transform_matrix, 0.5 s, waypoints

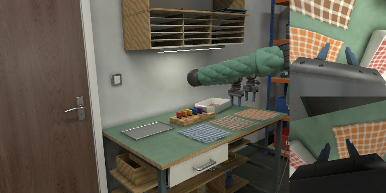R 668 -373 887, 1 0 -100, -100 -6 -1, 50. L 657 -161 884, 1 0 -100, 100 5 1, 51. Base. Camera -427 1423 1346, 81 -55 -19, -57 -82 -6
right matrix: 0.057 -0.998 0.007 0.668 -0.998 -0.057 0.000 -0.373 0.000 -0.007 -1.000 0.887; gripper: 0.050
left matrix: -0.048 0.999 0.007 0.657 0.999 0.048 -0.002 -0.161 -0.002 0.007 -1.000 0.884; gripper: 0.051
base: 0.000 0.000 0.000

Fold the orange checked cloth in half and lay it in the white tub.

right matrix: 0.014 -1.000 -0.002 0.560 -1.000 -0.014 0.005 -0.391 -0.005 0.002 -1.000 0.842
left matrix: -0.011 1.000 0.002 0.561 1.000 0.011 0.003 -0.177 0.003 0.002 -1.000 0.843
